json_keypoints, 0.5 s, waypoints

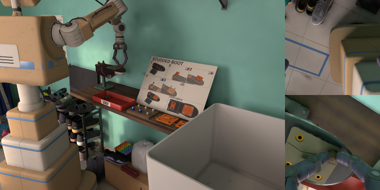R 462 -348 942, -1 0 -100, 1 -100 0, 8, tips 0 -12 145, 0 12 146. L 272 218 727, 0 0 -100, 0 -100 0, 126, tips 0 75 146, 0 -74 147. Base. Camera -911 -860 1269, 91 24 -35, 25 -97 0
{"right": {"points": [462.2, -348.1, 1061.7, 461.4, -334.5, 941.7, 461.7, -362.2, 941.7], "thumb": [0.0, -12.2, 145.3], "index": [0.0, 12.1, 146.2]}, "left": {"points": [272.5, 218.1, 846.7, 272.2, 145.1, 726.6, 272.2, 291.2, 726.8], "thumb": [0.0, 74.6, 146.0], "index": [0.0, -74.1, 146.5]}, "base": [0.0, 0.0, 0.000]}

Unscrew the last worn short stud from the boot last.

{"right": {"points": [462.2, -348.7, 1062.3, 468.1, -331.0, 942.3, 454.6, -366.1, 942.4], "thumb": [0.0, -16.4, 145.7], "index": [0.0, 17.4, 146.6]}, "left": {"points": [272.3, 218.1, 846.7, 272.1, 145.1, 726.7, 272.1, 291.2, 726.8]}, "base": [0.4, 0.5, 0.001]}
